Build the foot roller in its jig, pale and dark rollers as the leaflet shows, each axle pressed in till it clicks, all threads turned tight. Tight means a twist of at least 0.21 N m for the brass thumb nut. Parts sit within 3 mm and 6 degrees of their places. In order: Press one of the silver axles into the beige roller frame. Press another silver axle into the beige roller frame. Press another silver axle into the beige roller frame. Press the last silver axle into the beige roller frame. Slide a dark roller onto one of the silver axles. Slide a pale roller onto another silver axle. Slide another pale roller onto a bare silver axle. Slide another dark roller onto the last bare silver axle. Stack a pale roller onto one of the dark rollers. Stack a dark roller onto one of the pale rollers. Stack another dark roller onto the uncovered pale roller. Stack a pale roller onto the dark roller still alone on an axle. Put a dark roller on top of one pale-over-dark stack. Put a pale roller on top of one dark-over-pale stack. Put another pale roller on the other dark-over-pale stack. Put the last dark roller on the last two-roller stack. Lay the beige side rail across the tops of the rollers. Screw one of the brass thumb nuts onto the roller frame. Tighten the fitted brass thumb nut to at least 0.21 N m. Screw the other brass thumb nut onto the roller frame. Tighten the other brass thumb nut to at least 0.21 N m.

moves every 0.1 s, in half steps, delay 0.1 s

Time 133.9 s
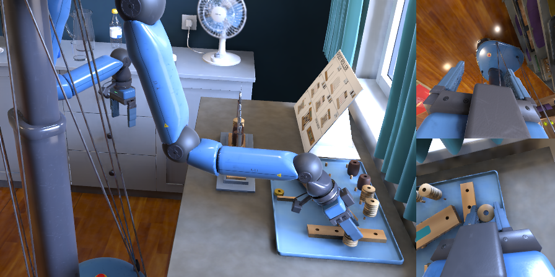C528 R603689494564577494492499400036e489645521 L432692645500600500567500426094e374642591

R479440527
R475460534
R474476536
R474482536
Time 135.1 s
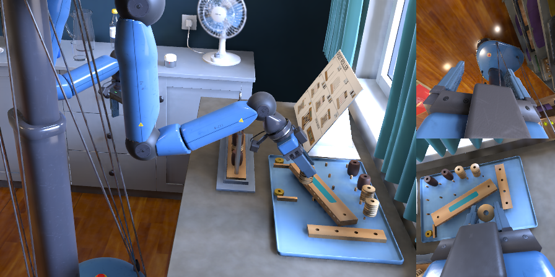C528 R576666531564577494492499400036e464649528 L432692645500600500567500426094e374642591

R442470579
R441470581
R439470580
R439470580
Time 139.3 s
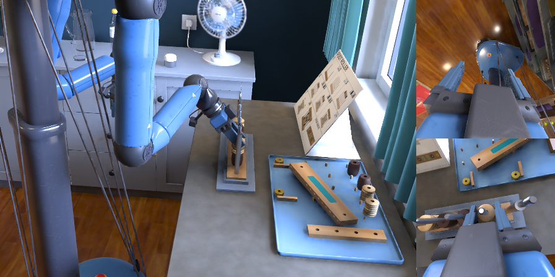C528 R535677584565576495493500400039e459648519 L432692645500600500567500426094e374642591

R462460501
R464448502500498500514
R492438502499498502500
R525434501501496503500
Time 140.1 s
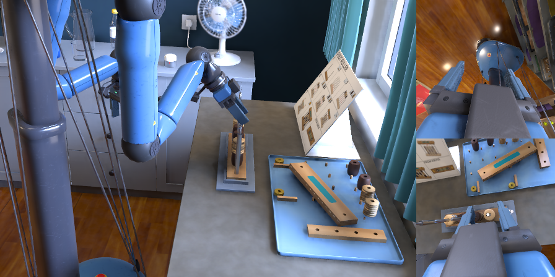C528 R538655585563577498496500400053e463649528 L432692645500600500567500426094e374642591

R599502501500494500500
R598520502
R594536502499496497500
R591546503500496496500
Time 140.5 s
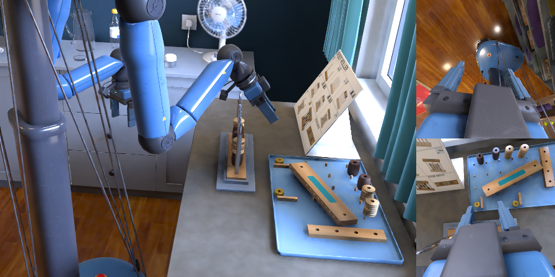C528 R560654585562578500501500400053e473648537 L432692645500600500567500426094e374642591

R589552503502496497500
R586556504501496498500
R586556504
R589552503499496497500
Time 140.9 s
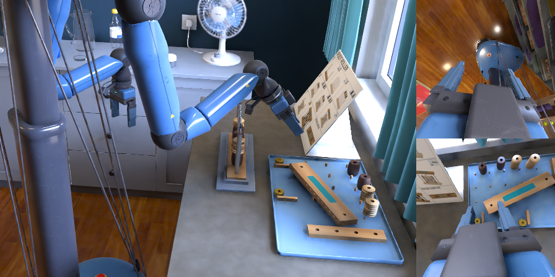C528 R580665585564577502504500400053e481647540 L432692645500600500567500426094e374642591

R590550504
R590546504501496498500
R590542504501496498500
R592538506501496498500
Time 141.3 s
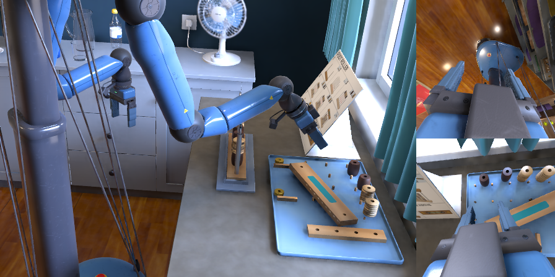C528 R600676585564576503506499400053e493643545 L432692645500600500567500426094e374642591

R590532504500494500500
R583526505
R565518504502496501500
R543510502
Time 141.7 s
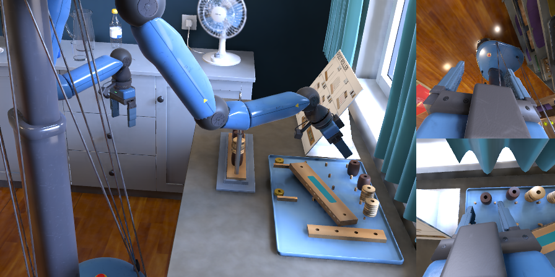C528 R621682585564576505509499400053e510634549 L432692645500600500567500426094e374642591

R519506504
hold
R497500501
hold
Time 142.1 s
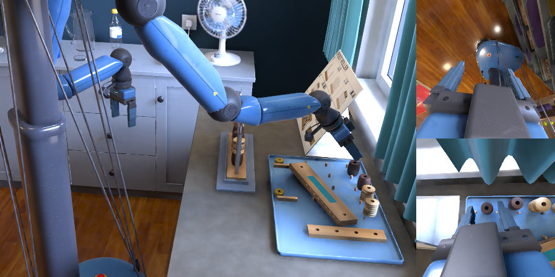C528 R627684586564576507510500401053e516629551 L432692645500600500567500426094e374642591

R500502500
R506514501
R511526502
R514536504
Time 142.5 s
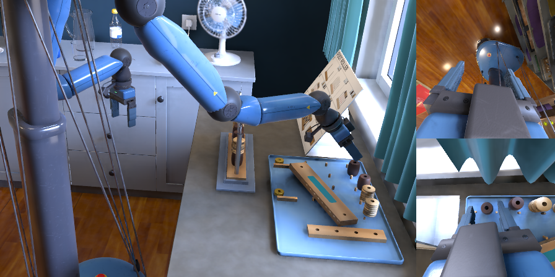C528 R627685586564576507510500401053e517629551 L432692645500600500567500426094e374642591

R517542503500500500460
R513536501497500501460
R509526501500500500460
R503514502500500500500
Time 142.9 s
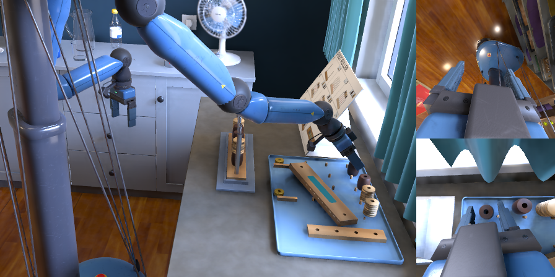C528 R630694586564577506510499401053e523623553 L432692645500600500567500426094e374642591

R500504500
hold
R500500500
hold
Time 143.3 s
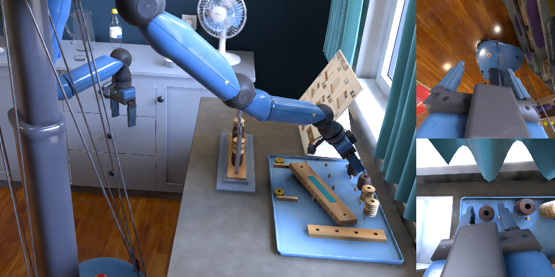C528 R631695586564577506510499401053e525621554 L432692645500600500567500426094e374642591

R500500500500500500462
hold
hold
R500480500
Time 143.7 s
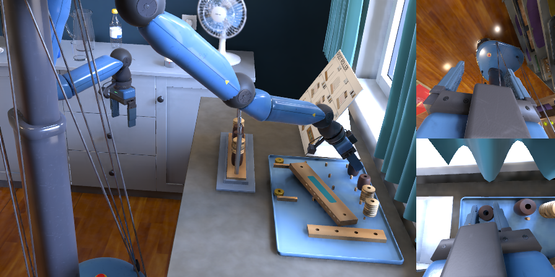C528 R631696586564577506510499401034e525620554 L432692645500600500567500426094e374642591

R497458501
R491436504
R477426507
R454432515500502500500
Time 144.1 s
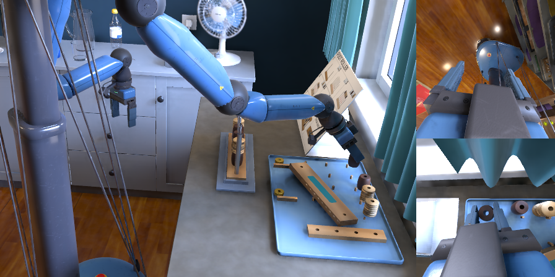C528 R629685587564577506510499401034e521625553 L432692645500600500567500426094e374642591

R433450523500504500500
R420460529500506500500
R411464533500506500500
R406466533500506500500
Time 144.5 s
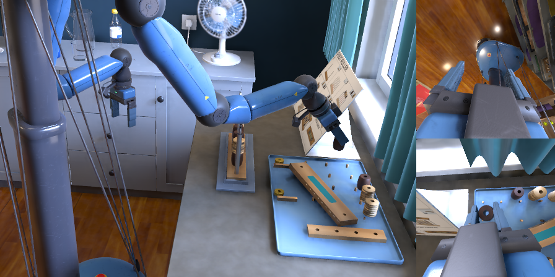C528 R614674592564577505507500400034e508634552 L432692645500600500567500426094e374642591

R406466533
R408466534500504500500
R408466534500506500500
R406466533500506500500
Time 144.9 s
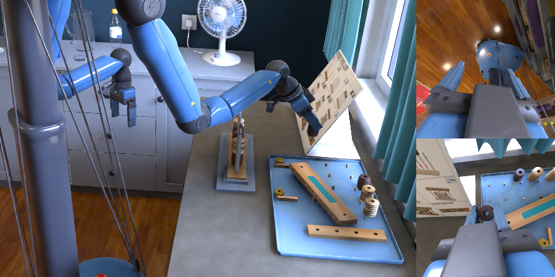C528 R591665601564576502503500400034e493641552 L432692645500600500567500426094e374642591

R408466534500506500500
R408466534499506502500
R406466533499506502500
R408466534
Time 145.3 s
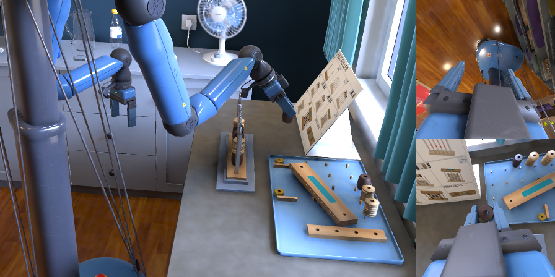C528 R573658607564577500500500400034e487643552 L432692645500600500567500426094e374642591

R408466534500504500500
R408466534500506500500
R408466534500506500500
R413468533500506500500
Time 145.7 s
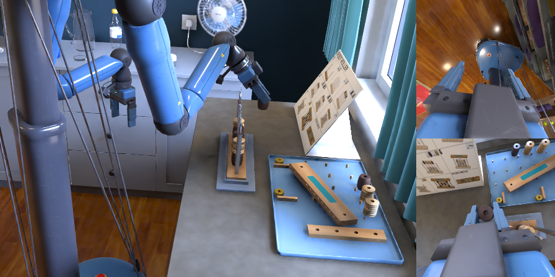C528 R553651615564577498496500400034e480644555 L432692645500600500567500426094e374642591

R423474529
R446490521500502500500
R467504513
R485508505500502500500
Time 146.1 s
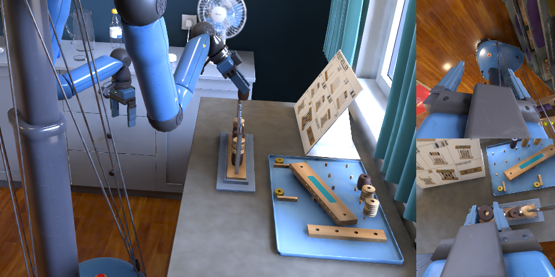C528 R538647620564576496494500400034e476643559 L432692645500600500567500426094e374642591

hold
hold
hold
R499512502
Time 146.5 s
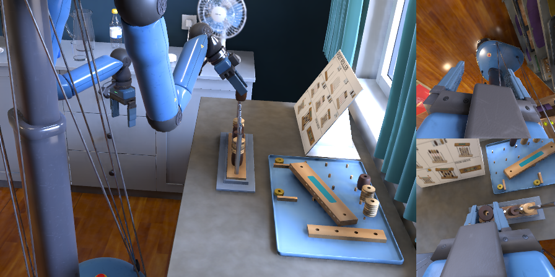C528 R537648620564577495493500400034e475643559 L432692645500600500567500426094e374642591

R497528501
R498534499
R499536497
R500546500
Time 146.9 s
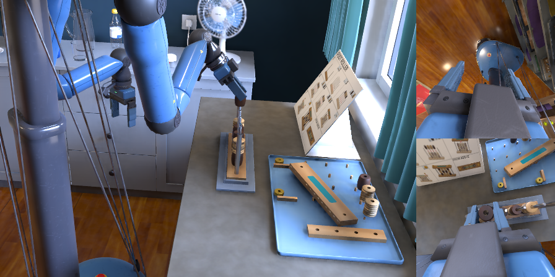C528 R537653620564576495493500400034e474644556 L432692645500600500567500426094e374642591

R500556500
R500550500
R500536500
R498520499
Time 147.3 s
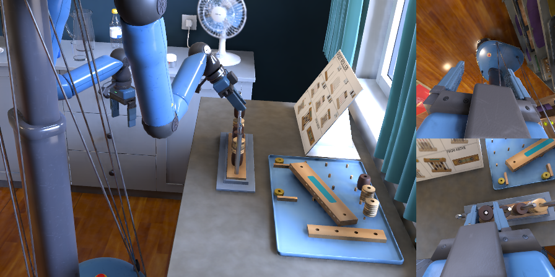C528 R537664620564576495493500400034e473645553 L432692645500600500567500426094e374642591

hold
hold
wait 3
R500496500
hold
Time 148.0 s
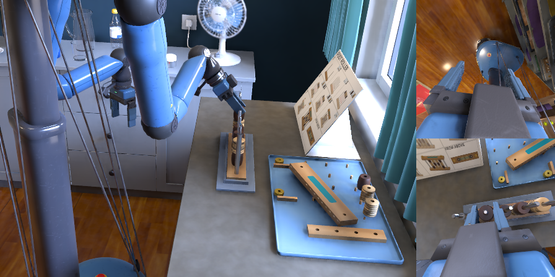C528 R537666620564577496493500400034e473646552 L432692645500600500567500426094e374642591

hold
hold
R500500500499500502510
R500500500499500502505
R500500500500500500500
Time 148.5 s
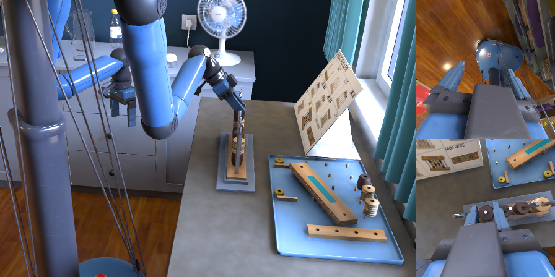C528 R537666620564577495493500400034e473645552 L432692645500600500567500426094e374642591

hold
hold
R500498500
hold
hold
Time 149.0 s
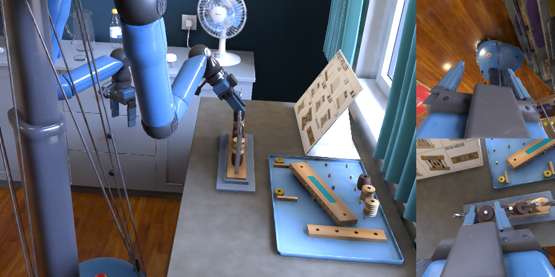C528 R537666620564577495493500400039e473645552 L432692645500600500567500426094e374642591

hold
R484486500
R469472501
R463462496
R467458490500500500515
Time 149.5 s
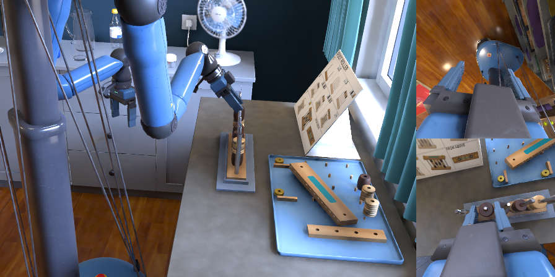C528 R534663620564577495493500400039e472645552 L432692645500600500567500426094e374642591

R494468471
R529480450
R557488434
R573496424
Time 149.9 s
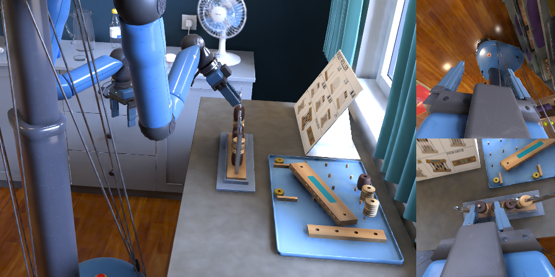C528 R532655614564577496493500400041e471646549 L432692645500600500567499426094e374642591

R576502422
R578504423
R579508426
R579512428
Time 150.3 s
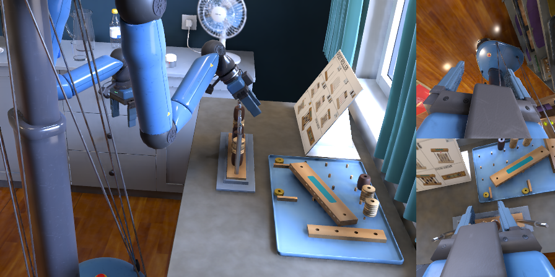C528 R549656597564577496493500400054e472648541 L432692645500600500567500426094e374642591

R580520431
R584526433498498499500
R584530436
R583534438
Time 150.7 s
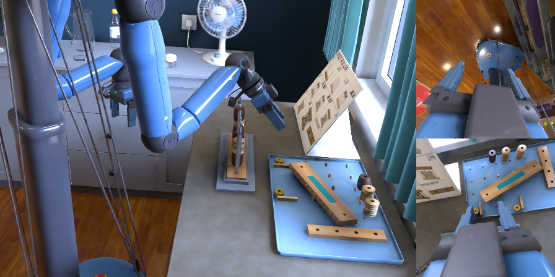C528 R567660581564577496494499400054e474648537 L432692645500600500567499426094e374642591

R583536438
R582534437
R580534436
R581534434
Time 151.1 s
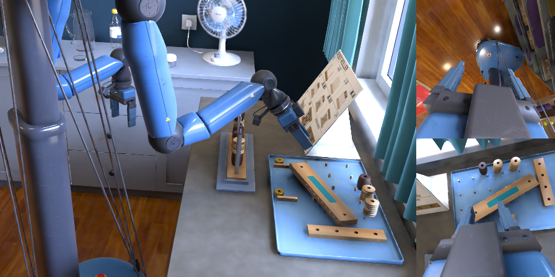C528 R587668565564577496494499400054e481647536 L432692645500600500567499426094e374642591

R579532433
R579532433
R579532433
R579530433
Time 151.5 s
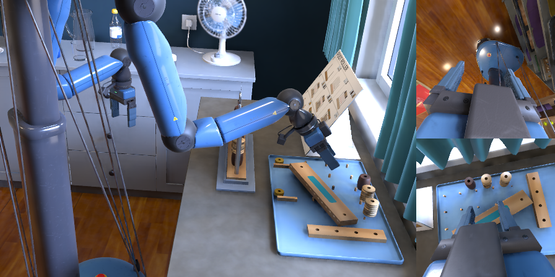C528 R602675552564577496494499400054e489645535 L432692645500600500567500426094e374642591

R578528435500502500500
R572528438
R556522452
R537514469
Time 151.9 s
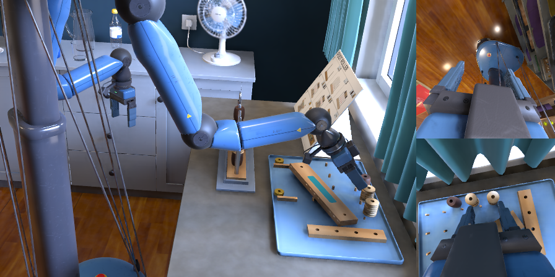C528 R619681536564577495493499400054e502641532 L432692645500600500567500426094e374642591

R518506485
hold
hold
hold
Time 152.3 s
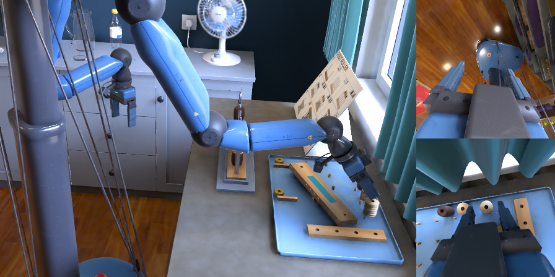C528 R624683532564577495493499400054e506639531 L432692645500600500567500426094e374642591

hold
hold
R501502503
hold
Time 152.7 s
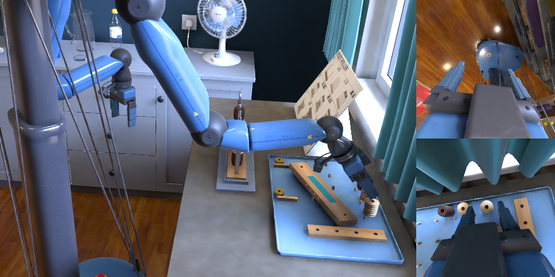C528 R624684532564577495493499400054e506639531 L432692645500600500567500426094e374642591

hold
hold
R505512499
R511526497501502498500
R515536497
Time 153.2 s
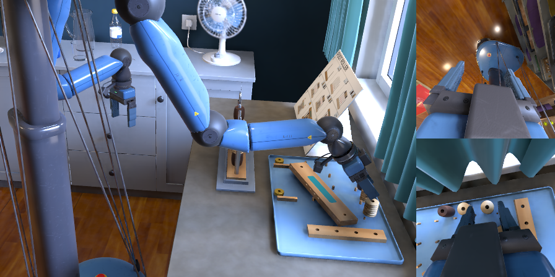C528 R624685532564577495493499400054e507638531 L432692645500600500567500426094e374642591

R517540499500500500460
R514536499500500500460
R510528499501500498460
R505516499
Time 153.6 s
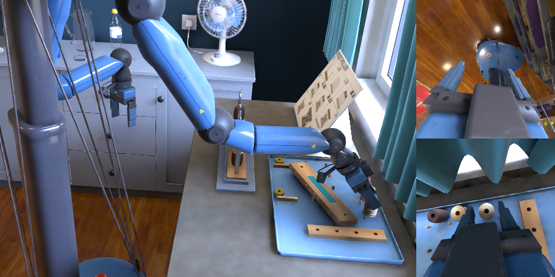C528 R628693532564577495492500400054e511636531 L432692645500600500567500426094e374642591

R501502498500500500460
R498498499500500500490
R500500500500500500490
R500500500500500500490
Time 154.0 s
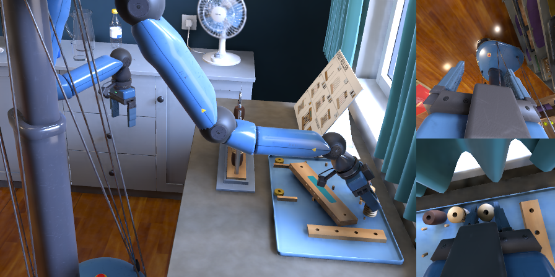C528 R628695532565576495492500400036e512635531 L432692645500600500567500426094e374642591

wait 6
R500498500
hold
hold
hold
R500478500
R499456502
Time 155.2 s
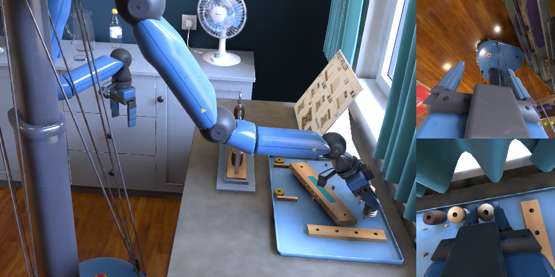C528 R628695532565576495492500400036e512635531 L432692645500600500567500426094e374642591

R490436508
R475426518
R455434534
R437452551
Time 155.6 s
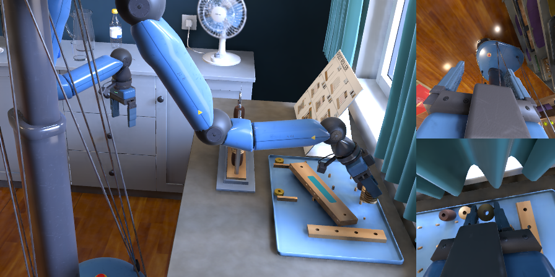C528 R626682534565576495493500400036e508638531 L432692645500600500567500426094e374642591

R426464563
R421468567
R419470566
R419470566
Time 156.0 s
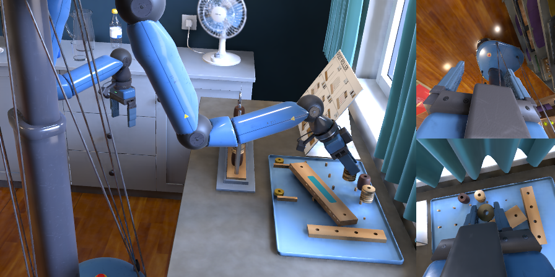C528 R611673546565576495492500400036e495643534 L432692645500600500567500426094e374642591

R419470566
R419472566
R419472566
R421470567
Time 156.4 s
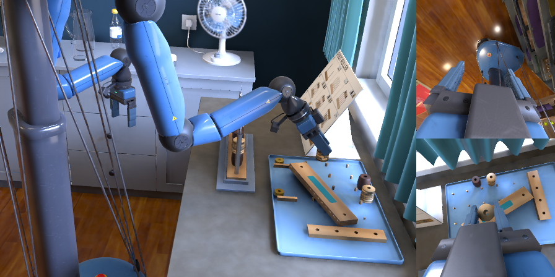C528 R593666561565576495492500400036e484646536 L432692645500600500567500426094e374642591

R421470567
R419470566
R419472566
R419470566
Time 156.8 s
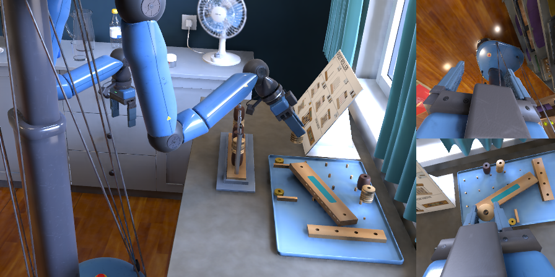C528 R575659576565576495492500400036e477648538 L432692645500600500567500426094e374642591

R421470567
R421472567
R421470567
R422470565
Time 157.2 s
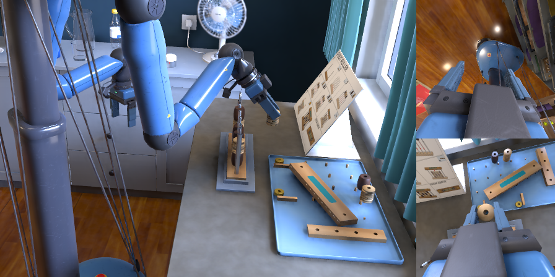C528 R558652590565576495492500400036e474648541 L432692645500600500567500426094e374642591

R435476555
R449482544
R458486536
R467490529
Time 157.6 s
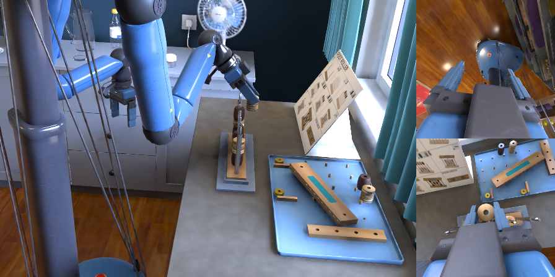C528 R543647602565576495492500400036e474647547 L432692645500600500567500426094e374642591

R471500525
R476508521
R487506511
hold
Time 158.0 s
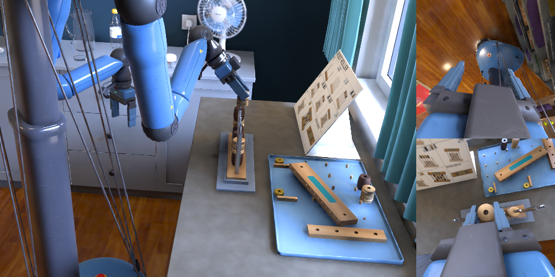C528 R537647608565576495492500400036e473646550 L432692645500600500567500426094e374642591

R500500500
hold
R500502500
R499514497
R499528497
